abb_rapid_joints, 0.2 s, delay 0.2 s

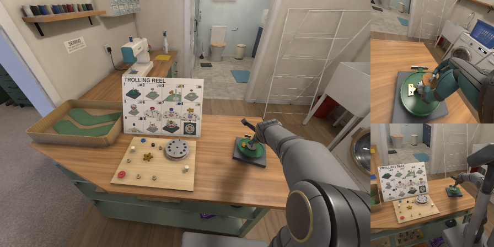R joints -11 0 -23 117 -28 25 70, 505 -102 85, 28 20 -94, 60 -80 0, 21, tips 14 16 91, 14 61 91, 5 37 55. Torso joints 385. Base. Camera 24 166 567, 76 7 -64, 9 -100 0
MoveAbsJ [-11.4,0.1,-22.5,117.0,-27.8,25.3,70.0], vmax, fine, tool0;
g_MoveTo 20.9;
Set_thumb [14.1,15.6,91.1];
Set_index [14.0,60.8,91.5];
Set_middle [5.4,37.3,54.8];
Set_torso [384.7];
Set_base [0.0,0.0,0.0];

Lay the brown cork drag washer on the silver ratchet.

MoveAbsJ [-11.3,0.5,-22.6,117.6,-28.2,24.3,70.5], vmax, fine, tool0;
g_MoveTo 5.4;
Set_thumb [13.9,18.2,90.0];
Set_index [14.0,56.8,90.4];
Set_middle [5.4,37.1,55.4];
Set_base [0.1,0.0,0.0];
